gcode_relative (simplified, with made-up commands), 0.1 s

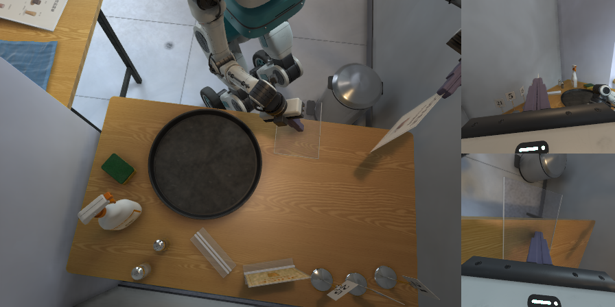R 446 -159 19, 42 40 -81, 58 57 58, 0. L 628 -12 400, 14 -99 0, -99 -14 0, 0. Camera 583 -559 978, -21 16 -97, 61 79 0

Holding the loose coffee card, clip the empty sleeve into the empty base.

T1 G91 G1 X-0.1 Y0.5 Z4.1 A0.0 B0.0 C0.0 S0.1
